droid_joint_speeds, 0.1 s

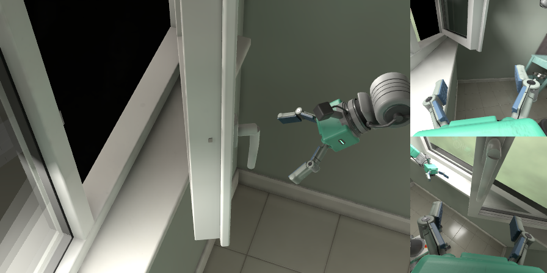R joints 144 56 57 104 130 42 -12, 552 -236 1348, 53 63 -57, 77 -64 0, 116. L joints 115 40 24 97 57 -56 52, 547 190 1076, 21 -97 -9, -91 -23 34, 116. Torso joints 394. Camera 156 351 2355, 42 -40 -81, -71 -71 -1

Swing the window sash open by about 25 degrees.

[0.10, 0.16, 0.01, 0.06, 0.00, 0.14, -0.02, 0.00, 0.00, 0.00, 0.00, 0.00, 0.00, 0.00, 0.00, 0.00, 0.000]
